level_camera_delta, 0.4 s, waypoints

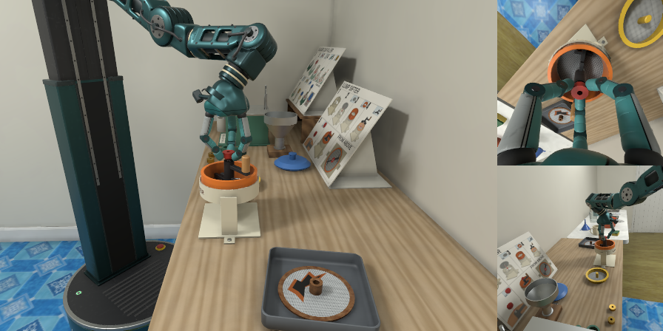R -46 237 687, 0 100 0, 93 0 37, 22, tips 0 -20 151, 16 10 151, -17 10 151. Base. Camera 412, 0 36 93, 100 0 0

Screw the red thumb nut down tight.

R500500501500458501506t500496500i503502500m497502500 B500500500
